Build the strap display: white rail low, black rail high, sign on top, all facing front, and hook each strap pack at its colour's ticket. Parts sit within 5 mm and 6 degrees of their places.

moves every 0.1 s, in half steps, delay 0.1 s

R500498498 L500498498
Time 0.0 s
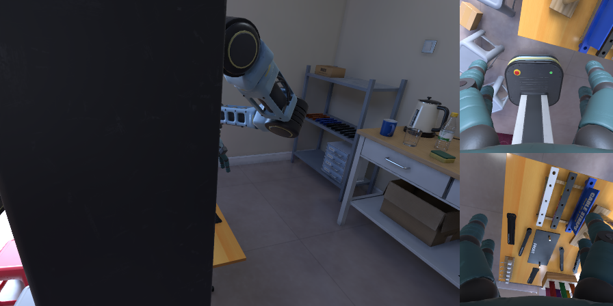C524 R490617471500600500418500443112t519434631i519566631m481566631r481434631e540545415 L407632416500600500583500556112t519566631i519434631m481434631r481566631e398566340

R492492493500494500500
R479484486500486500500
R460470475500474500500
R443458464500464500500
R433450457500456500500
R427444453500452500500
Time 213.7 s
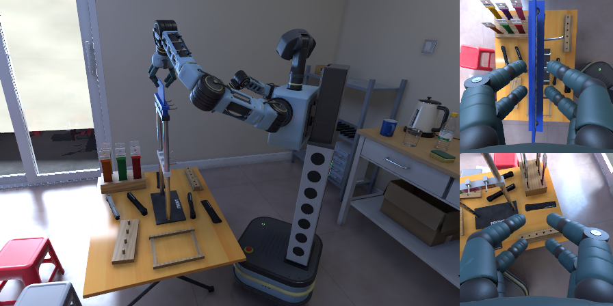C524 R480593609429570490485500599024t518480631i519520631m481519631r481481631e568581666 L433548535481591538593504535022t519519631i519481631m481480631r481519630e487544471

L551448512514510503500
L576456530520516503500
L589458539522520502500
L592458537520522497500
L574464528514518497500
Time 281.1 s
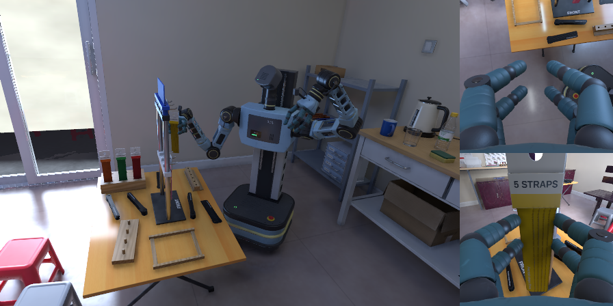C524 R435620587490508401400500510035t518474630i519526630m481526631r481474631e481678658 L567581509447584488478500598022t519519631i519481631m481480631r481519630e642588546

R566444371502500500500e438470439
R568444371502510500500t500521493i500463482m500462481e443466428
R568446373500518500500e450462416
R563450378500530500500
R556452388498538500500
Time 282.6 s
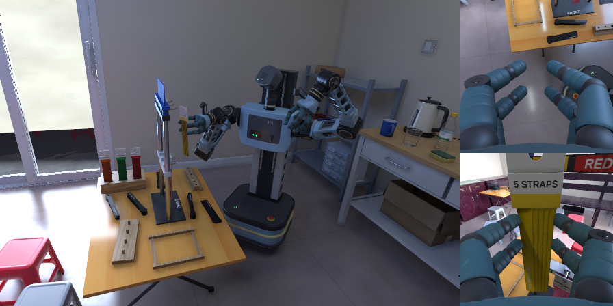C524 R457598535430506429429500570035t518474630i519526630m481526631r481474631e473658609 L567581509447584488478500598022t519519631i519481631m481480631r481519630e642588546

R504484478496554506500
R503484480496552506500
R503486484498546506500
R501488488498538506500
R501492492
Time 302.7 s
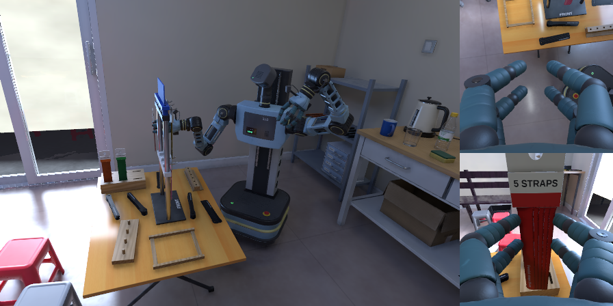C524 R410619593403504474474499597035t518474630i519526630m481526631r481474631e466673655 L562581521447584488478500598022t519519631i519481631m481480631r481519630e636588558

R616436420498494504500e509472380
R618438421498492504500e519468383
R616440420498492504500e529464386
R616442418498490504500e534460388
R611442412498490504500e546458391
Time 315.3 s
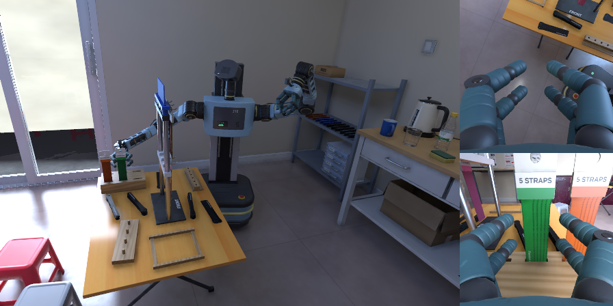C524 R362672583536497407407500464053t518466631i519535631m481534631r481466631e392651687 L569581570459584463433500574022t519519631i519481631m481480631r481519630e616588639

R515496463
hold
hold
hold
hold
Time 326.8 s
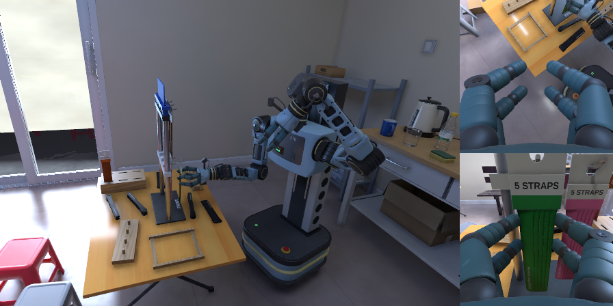C524 R451659529406500467467499594035t518475630i519526631m481526631r481475630e551682602 L537581460447584516528500596022t519519631i519481631m481480631r481519630e620588456

R473508492
R475510492
R477510492
R480512495e480498497
R486508497
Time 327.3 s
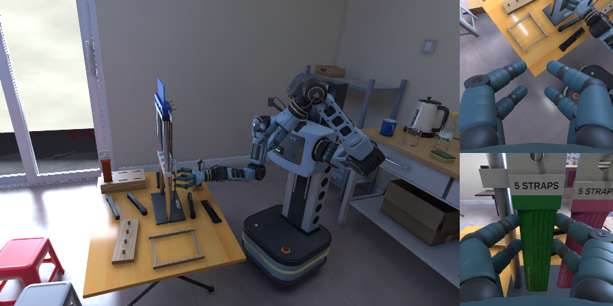C524 R446661527406500467467499594035t518475630i519526631m481526631r481475630e548681599 L537581460447584516528500596022t519519631i519481631m481480631r481519630e620588456

hold
hold
Rt500522493
hold
hold
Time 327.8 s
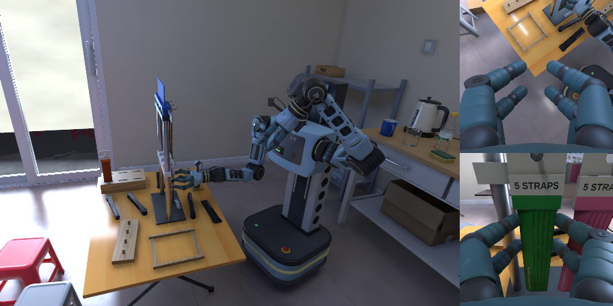C524 R445661526406501467467499594035t518475630i519526631m481526631r481475630e546681600 L537581460447584516528500596022t519519631i519481631m481480631r481519630e620588456

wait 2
Rt500512497i500480493m500480493r500520493
Rt500500499i500501500m500501500r500501500
Rt500498500i500502500m500502500r500498500
Rt500496500i500504500m500504500r500496500
hold
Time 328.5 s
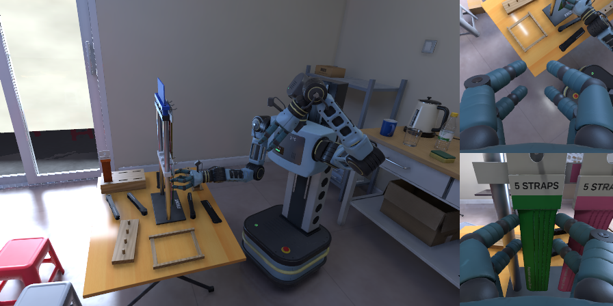C524 R445661526406501467467499594041t518472630i519529631m481529631r481472631e546681600 L537581460447584516528500596022t519519631i519481631m481480631r481519630e620588456

hold
Rt500498500r500498500
Ri500501500m500501500r500498500
R506508504
R516522507t500499500
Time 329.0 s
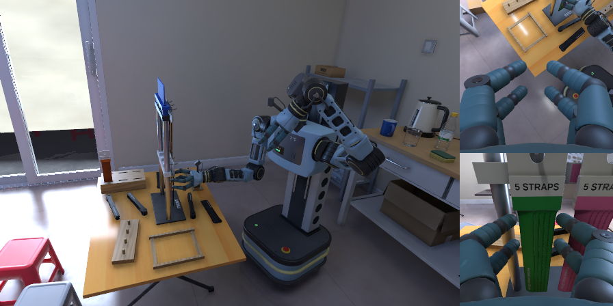C524 R445662526406501467467499594046t518469630i519531631m481531631r481469631e546681600 L537581460447584516528500596022t519519631i519481631m481480631r481519630e620588456

R531530514t500499500m500501500
R546528525498498500500t500499500
R551522548498494502500t500499501
R540514577498484504500
R522510608498474506500e509502649
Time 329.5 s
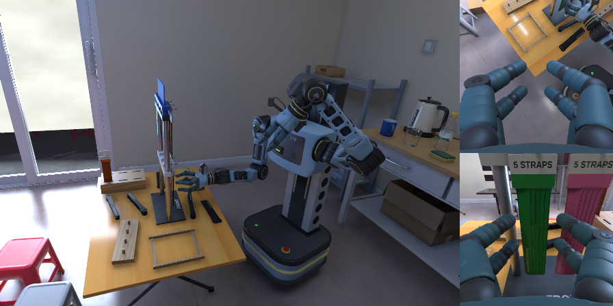C524 R452667532407500464464499593047t518468631i519531631m481532631r481469631e554682607 L537581460447584516529500596022t519519631i519481631m481480631r481519630e620588456

R504506635497466508500e486486689
R497502652495460508500
R496498660493458510500
R500492660493458508500
R506486661493458508500
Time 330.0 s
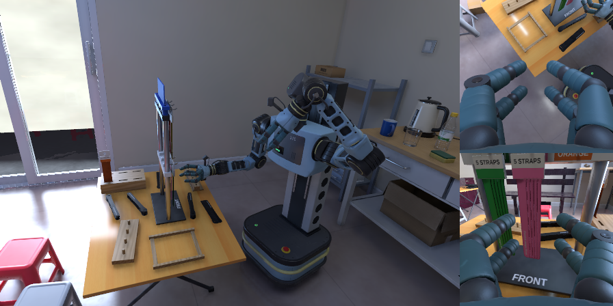C524 R453668556416496445445500584048t518468631i519531631m481532631r481469631e553679637 L537581460447584516529500596022t519519631i519481631m481480631r481519630e620588456

R509482649496462506500e523416628
R512482631496468506500e525424598
R511484599496476504500e519442566
R507488563
hold
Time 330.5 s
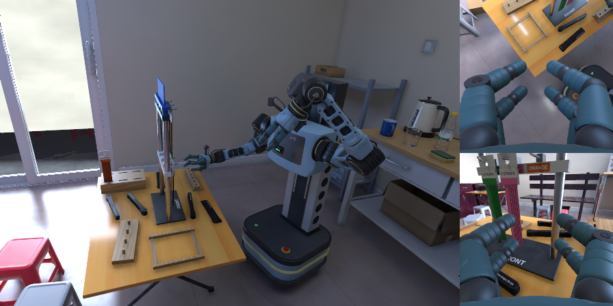C524 R455666581431492428428500569048t518468631i519531631m481532631r481469631e557664661 L537581460447584516528500596022t519519631i519481631m481480631r481519630e620588456

hold
R500498504500500502500
R500498502
hold
B500498501
B499494504
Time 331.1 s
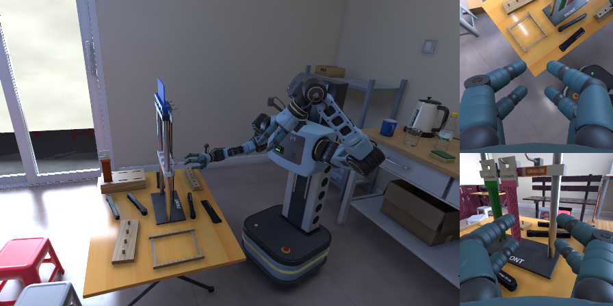C524 R455665584432491427427500568048t518468631i519531631m481532631r481469631e558662663 L537581460448584516528500596022t519519631i519481631m481480631r481519630e620588456

B497488508
B496480513
B494473518
B493467522
B492461526
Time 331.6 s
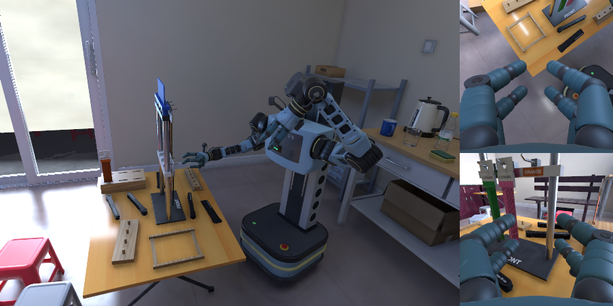C524 R452665585435491425425500566048t518468631i519531631m481532631r481469631e552662668 L538581464447584514525500597022t519519631i519481631m481480631r481519630e621588463

B492454530
B491449534
B489444537
B488439540
B488435543
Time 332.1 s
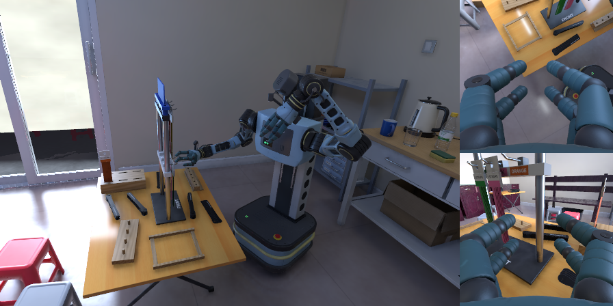C524 R439665591445491417417500556048t518468631i519531631m481532631r481469631e525662688 L540581482446584507513500599022t519519631i519481631m481480631r481519630e622588495

B488432545
B488429546
B487427548
B487425549
B487424550
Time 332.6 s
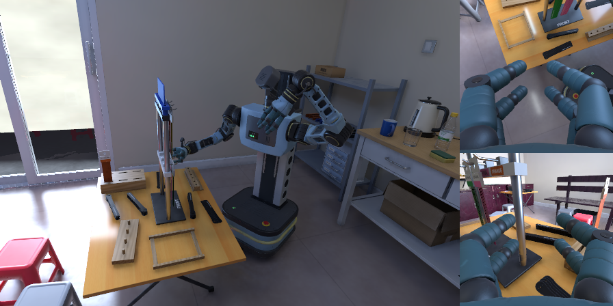C524 R421665596459491409409500541048t518468631i519531631m481532631r481469631e489662706 L538581505445584498496500600022t519519631i519481631m481480631r481519630e618588532

B487424550
B487425550
B487426549
B488428547
B488430546
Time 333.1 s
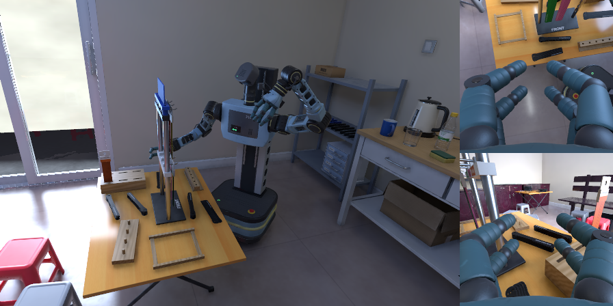C524 R402665598476491403403500524048t518468631i519531631m481532631r481469631e449662718 L533581529446584488479500598022t519519631i519481631m481480631r481519630e606588569

B488434544
B488437542
B489442538
B490446535
B491451532
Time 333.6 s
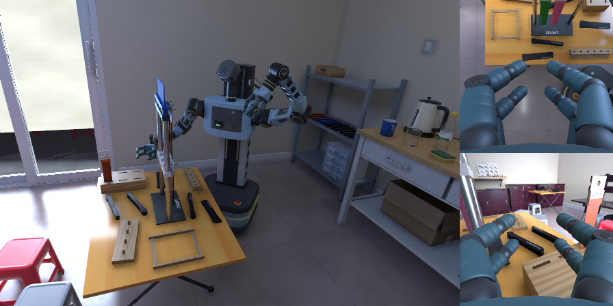C524 R386665597489491401401500511048t518468631i519531631m481532631r481469631e421662722 L526581547449584481465500594022t519519631i519481631m481480631r481519630e595588594

B492457529
B493464524
B494470520
B495476516
B496483511
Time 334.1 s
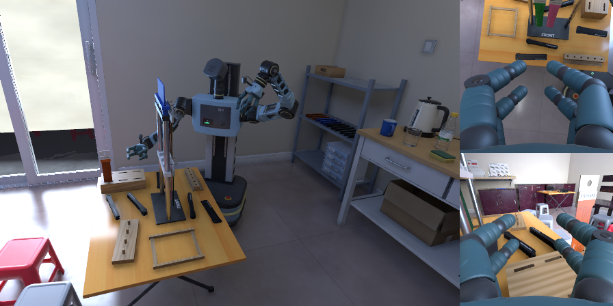C524 R375665595499491400400500501048t518468631i519531631m481532631r481469631e398662723 L519581559451584476456500590022t519519631i519481631m481480631r481519630e584588612

B498490506
hold
hold
hold
hold
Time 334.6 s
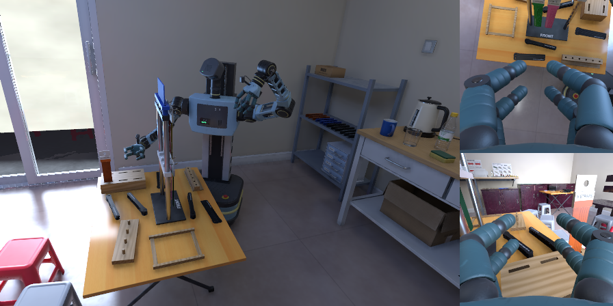C524 R373665595501491400400500499048t518468631i519531631m481532631r481469631e393662723 L517581562451584475454500589022t519519631i519481631m481480631r481519630e581588616

hold
hold
R479504488504494502500t500498500i500503501m500503501r500497501
R454510473508484503500e418464468
R419516456512474503500i500503500m500502500e374436443
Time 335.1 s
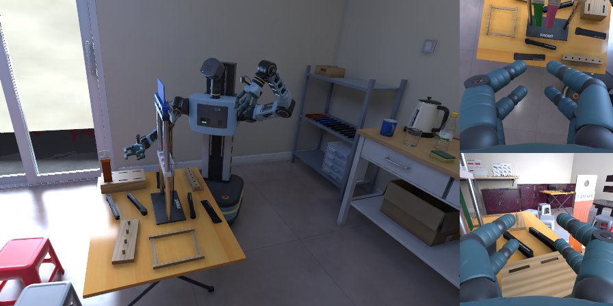C524 R372666594502492400400499498049t518467631i519533631m481533631r481467631e389661722 L518581562451584475454500589022t519519631i519481631m481480631r481519630e581588616

R392520448514464503500e358420417
R374520445514460503500e366420392
R367518448514460501500e389430375
R381512457512466501500
R402508469510474501500
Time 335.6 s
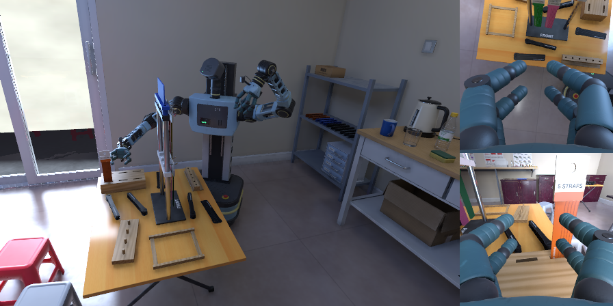C524 R355670585524499403403499476053t518466631i519535631m481534631r481466632e369650707 L517581562451584475454500589022t519519631i519481631m481480631r481519630e581588616

R435502483508484503500
R464500493
hold
hold
hold
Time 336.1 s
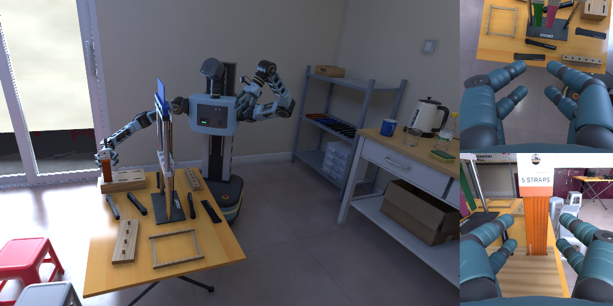C524 R342671581536503407407500464053t518466631i519535631m481534631r481466632e362645694 L517581562451584475454500589022t519519631i519481631m481480631r481519630e581588616

hold
hold
hold
R502498500
R504498500
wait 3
R507498486
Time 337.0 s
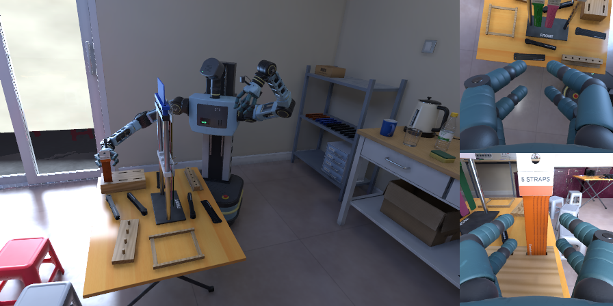C524 R343671581536504407407500464053t518466631i519535631m481534631r481466632e362645694 L517581562451584475454500589022t519519631i519481631m481480631r481519630e581588616

R514498469
R519498455500502500500
R524498448
R524498448
R522498449
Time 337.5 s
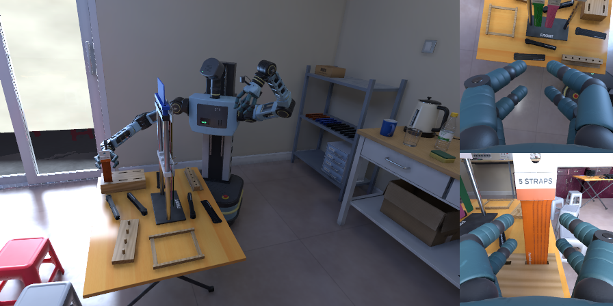C524 R346671573535503406406500465053t518466631i519535631m481534631r481466632e362647689 L517581562451584475454500589022t519519631i519481631m481480631r481519630e581588616

R517498463
hold
hold
hold
hold
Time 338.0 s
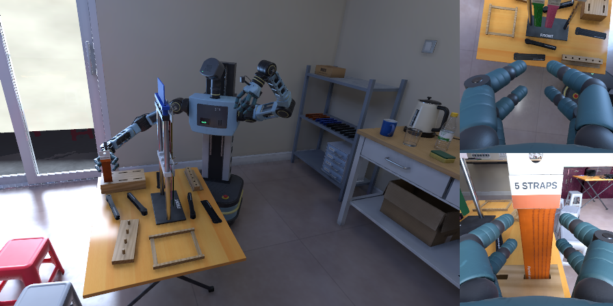C524 R348671568535504406406500465053t518466631i519535631m481534631r481466632e363648685 L517581562451584475454500589022t519519631i519481631m481480631r481519630e581588616

hold
Rt500511500i500488500m500488500r500512500
hold
Rt500503500i500496500m500496500r500504499
Rt500510497i500484496m500484496r500516495
Rt500520493i500470489m500470489r500530488
Rt500526489i500462482m500462482r500538482
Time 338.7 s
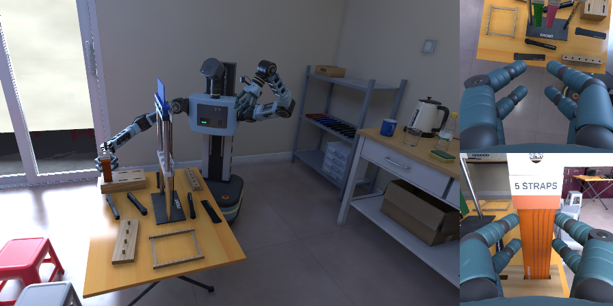C524 R348671568535504406406500465037t518474631i519527631m481527631r481474631e363648685 L517581562451584475454500589022t519519631i519481631m481480631r481519630e581588616

R500488500t500525490
R502468500t500524491m500462482e487478507
R502444500e477458510
R502428500e471438514
R504420500498500500500e469428512
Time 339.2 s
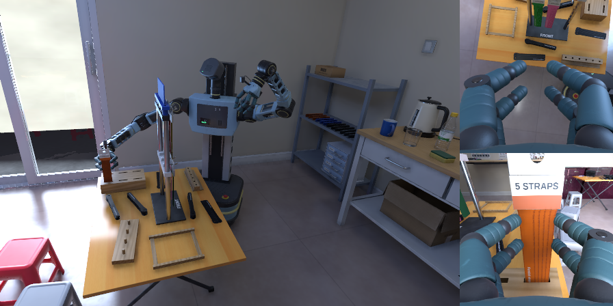C524 R348667568535504406406500465035t518475630i519527631m481526631r481475631e360643687 L517581562451584475454500589022t519519631i519481631m481480631r481519630e581588616

R508422501498502500500e475432516
R526432502494506500500e484454525
R554452502488514501500e501492538
R588466506484522501500
R618474511482530501500
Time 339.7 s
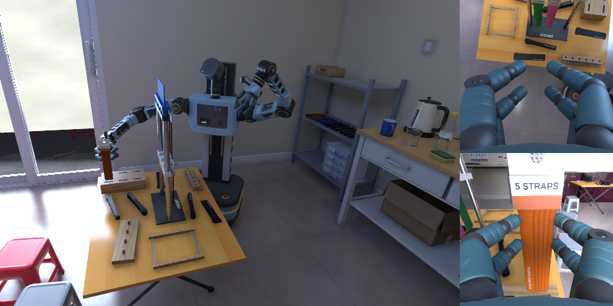C524 R352654568531501405405499469035t518475630i519527631m481526631r481475631e358636692 L517581562451584475455500589022t519519631i519481631m481480631r481519630e581588616

R635472518488532499500
R640466526498532498500
R632462532506530496500
R616462533512524497500
R588468529510516497500
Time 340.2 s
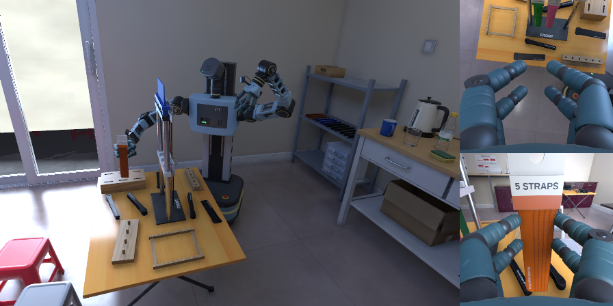C524 R376649571511497401401499489035t518475630i519527631m481526631r481475631e368651703 L517581562451584475455500589022t519519631i519481631m481480631r481519630e581588616

hold
hold
R510496505
R504498502500500500500
hold
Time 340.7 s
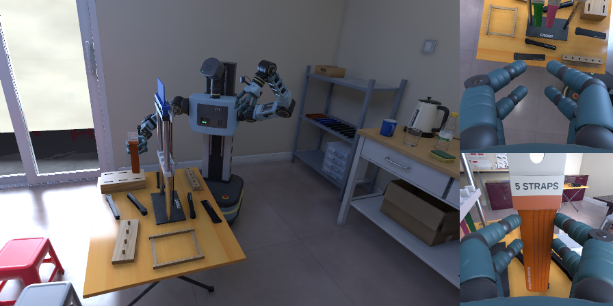C524 R385646574505501400400500495035t518475630i519527631m481526631r481475631e370653704 L517581562451584475455500589022t519519631i519481631m481480631r481519630e581588616

hold
hold
B500501499
B501506495
B502513488
B503521481
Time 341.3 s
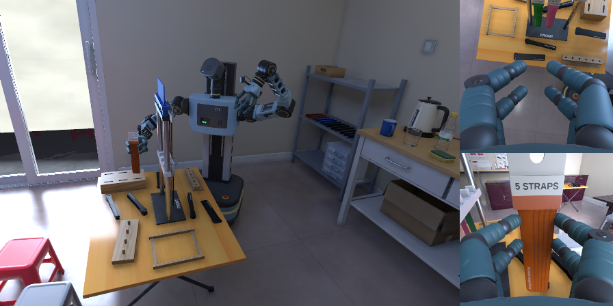C524 R385646574505501400400500495035t518475630i519527631m481526631r481475631e370653704 L517581561451584475455500589022t519519631i519481631m481480631r481519630e581588615

B504527475
Rt501523492i500462482m500462481r500535484 B506534470
B507540464
B508546458
B509551453
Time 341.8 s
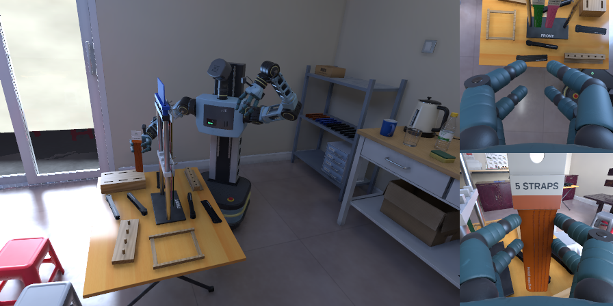C524 R389646579494501400400500506035t519475630i519527631m481526631r481475631e392653711 L519581552449584481465500594022t519519631i519481631m481480631r481519630e590588597

B511557448
B512561444
B513565440
B513568438
B514571435
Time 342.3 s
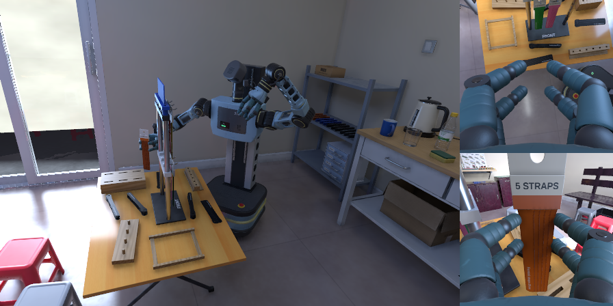C524 R397646587477501403403500523035t519475630i519527631m481526631r481475631e419653716 L520581537446584490482500598022t519519631i519481631m481480631r481519630e596588571

B514573433
B515575432
B515576431
B515575431
B515574431
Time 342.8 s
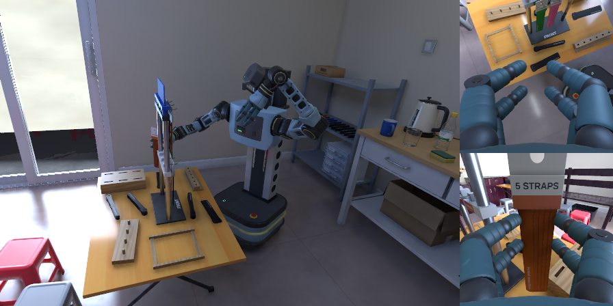C524 R411646595452501412412500548035t519475630i519527631m481526631r481475631e470653713 L517581515445584505508500600022t519519631i519481631m481480631r481519630e599588524

B515573433
B515572434
B514570437
B513566440
B511562443
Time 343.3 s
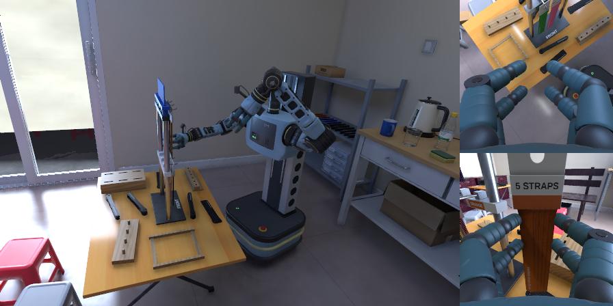C524 R423646599434501425425500566035t519475630i519527631m481526631r481475631e502653703 L510581498448584516529500596022t519519631i519481631m481480631r481519630e593588493

B511557447
B510553452
B509547457
B507542462
B506535468
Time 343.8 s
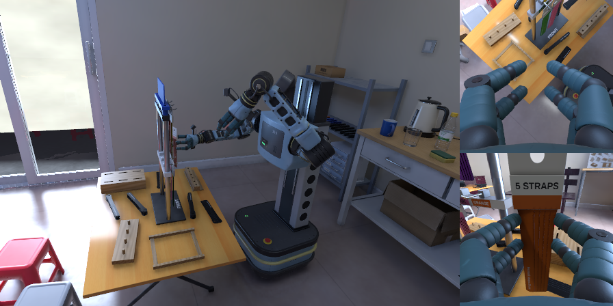C524 R434646600422501438438500578035t519475630i519527631m481526631r481475631e531653688 L501581485452584526546500589022t519519631i519481631m481480631r481519630e582588465

B504529474
B503522480
Rt499522492i501462481m501462481r501536484 B502515486
B501508493
hold
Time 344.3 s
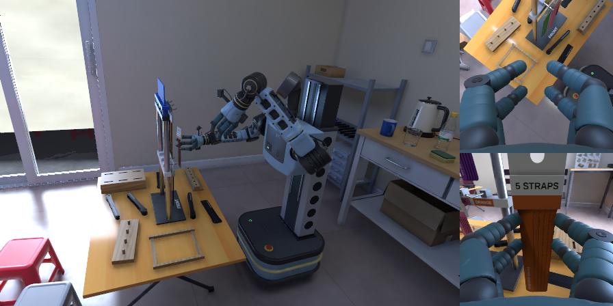C524 R440646600416501445445500584035t518475630i519526631m481526631r481475631e545653678 L496581479454584530554500584022t519519631i519481631m481480631r481519630e575588452

hold
hold
hold
R502500496
R507508482500504500500
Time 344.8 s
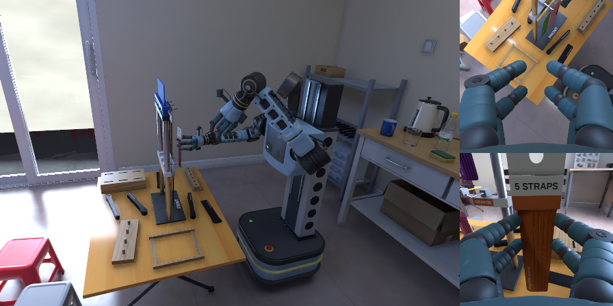C524 R440646600416501445445500584035t518475630i519526631m481526631r481475631e545653678 L496581479454584530554500584022t519519631i519481631m481480631r481519630e575588452

R511518461500508502500
R517528431500512502500
R521536405500516502500
R525538385498518502500e516610361
R527538376498518502500e524602341
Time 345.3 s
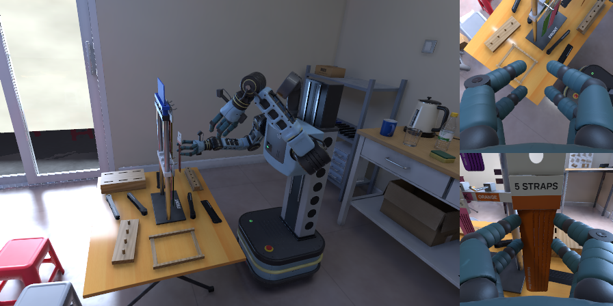C524 R442652588412500453453500588035t518475630i519526631m481526631r481475631e547669663 L496581479454584530554500584022t519519631i519481631m481480631r481519630e575588452

R526534370498518500500e527586331
R524530371500516500500e531566330
R517524385500514500500e527544346
R509516404500512498500e522526371
R505510436e512512415
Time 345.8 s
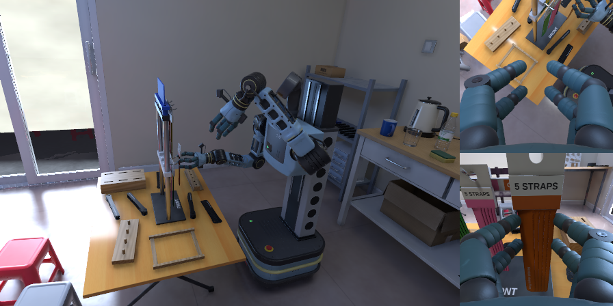C524 R445658565407500463463500593035t518475630i519526631m481526631r481475631e552681633 L496581479454584530554500584022t519519631i519481631m481480631r481519630e575588452

Re505506454
hold
hold
R502498500
hold
R500498500
